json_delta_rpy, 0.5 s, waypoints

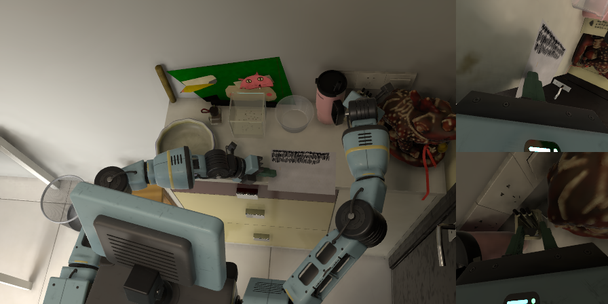R 713 -487 135, 59 -12 -80, -48 -85 -23, 32. L 516 -214 16, 16 -76 -63, 13 -62 78, 0. Camera -37 -319 1399, 40 17 -90, 12 -98 -13

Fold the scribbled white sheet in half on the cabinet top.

{"right": {"position": {"x": -6.6, "y": 0.4, "z": 14.5}, "grip": 0.30}, "left": {"position": {"x": 2.9, "y": 0.5, "z": 3.1}, "rotation": {"roll": 0.8, "pitch": 0.4, "yaw": -0.1}}}
